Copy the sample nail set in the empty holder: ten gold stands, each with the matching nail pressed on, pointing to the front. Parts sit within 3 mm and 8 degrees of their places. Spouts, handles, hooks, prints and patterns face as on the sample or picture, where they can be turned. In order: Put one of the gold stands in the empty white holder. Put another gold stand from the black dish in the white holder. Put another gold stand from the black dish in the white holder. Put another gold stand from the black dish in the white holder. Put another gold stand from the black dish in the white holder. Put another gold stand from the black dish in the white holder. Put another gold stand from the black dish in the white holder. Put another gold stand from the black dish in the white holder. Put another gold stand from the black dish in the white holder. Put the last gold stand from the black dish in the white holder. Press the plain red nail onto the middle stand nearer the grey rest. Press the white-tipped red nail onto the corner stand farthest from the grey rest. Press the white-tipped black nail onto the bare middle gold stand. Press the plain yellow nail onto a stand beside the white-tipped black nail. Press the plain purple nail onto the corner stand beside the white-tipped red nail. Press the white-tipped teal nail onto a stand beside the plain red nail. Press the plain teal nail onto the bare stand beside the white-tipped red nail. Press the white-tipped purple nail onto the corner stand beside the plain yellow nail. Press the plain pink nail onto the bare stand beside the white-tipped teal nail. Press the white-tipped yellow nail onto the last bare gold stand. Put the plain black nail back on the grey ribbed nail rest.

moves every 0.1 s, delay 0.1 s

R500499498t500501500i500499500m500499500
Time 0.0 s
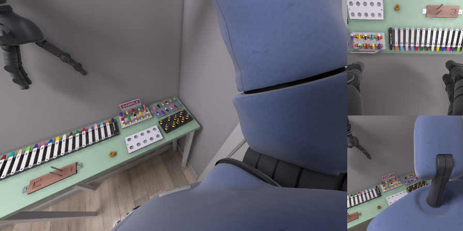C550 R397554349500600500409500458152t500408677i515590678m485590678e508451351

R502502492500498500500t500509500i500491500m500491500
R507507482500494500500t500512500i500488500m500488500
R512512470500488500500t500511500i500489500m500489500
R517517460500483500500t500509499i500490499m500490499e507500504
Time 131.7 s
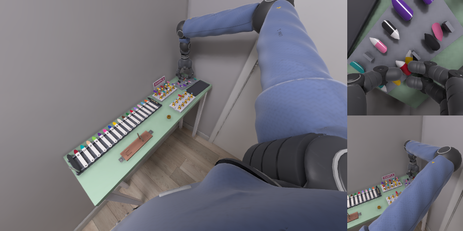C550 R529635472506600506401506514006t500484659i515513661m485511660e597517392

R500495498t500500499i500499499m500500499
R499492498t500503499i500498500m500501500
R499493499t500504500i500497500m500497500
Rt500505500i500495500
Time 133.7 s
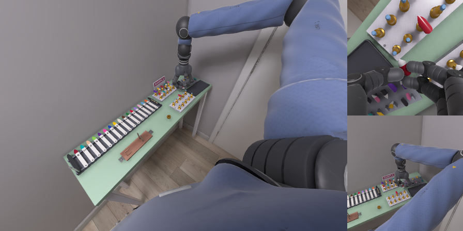C550 R520623418501600505401502488000t500487658i515512661m485505659e618509381

R490496447498494501500e503485493
R490495447497494501500e503494496
R491496448497494501500e504498497
R492499454498494501500
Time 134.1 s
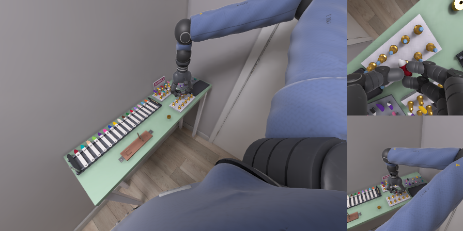C550 R517622399500600503402500480000t500487658i515512661m485505659e619504379

R493501462498494501500
R495504473498495500500
R496507483498497500500
R498505492499498500500
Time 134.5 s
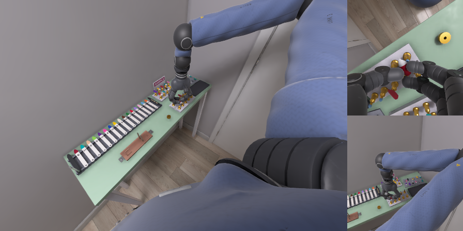C550 R515624387499600502404499473000t500487658i515512661m485505659e618505380

hold
hold
R499498499
hold
R498501499500498500500
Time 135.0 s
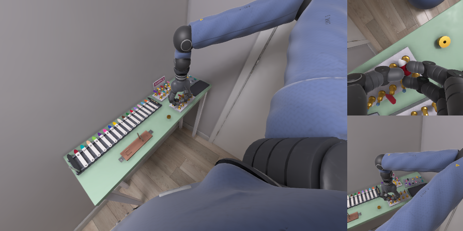C550 R515624386499600501404499472000t500487658i515512661m485505659e618505380

R497503499500496500500
R497504499500497500500
R498504499
R500503498
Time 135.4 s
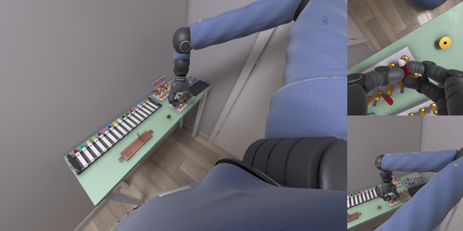C550 R514626387499600501405499468000t500487658i515511661m485505659e617506381

R500502498
hold
hold
R499500499502500498500t500501500i500498499
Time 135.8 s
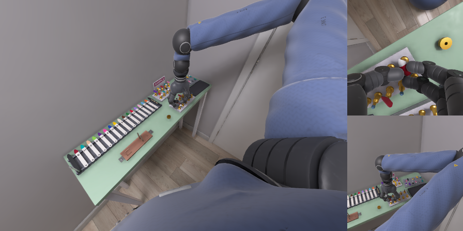C550 R514627387499600501405499468000t500486658i515511660m485505659e617507381

R499499499503500497500t500501500i500500501
Rt500498500i500502500m500502500
R499500498501500499500t500497500i500503500m500503500
Rt500495500i500505500m500505500
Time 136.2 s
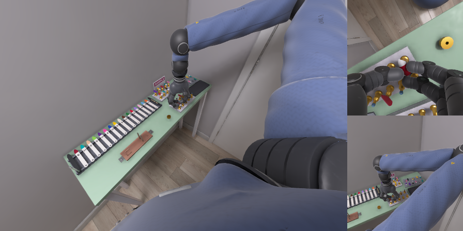C550 R514627387502600504405503468002t500485658i515512660m485507659e614505382

Rt500492500i500508500m500512500
Rt500495500i500506500m500511501
Rt500498500
Ri500501500
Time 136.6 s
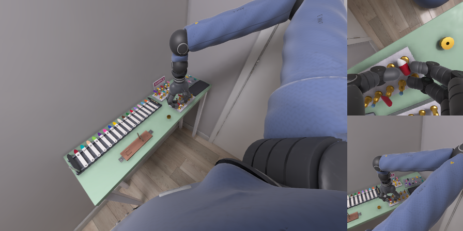C550 R514627386502600504405503468017t500479659i515519660m485517659e614505382

hold
R500497499t500497500i500503500m500504500
R500493499m500504500e503498498
R500489500i500503500e504496497
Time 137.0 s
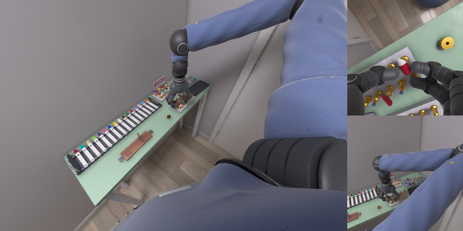C550 R514626386502600504405503468021t500477658i515521660m485521660e614504382

R501487506500502500500e507497496
R504488516500506500500e510498495
R508493530500509500500e511503496
R512498541500512500500e512506497
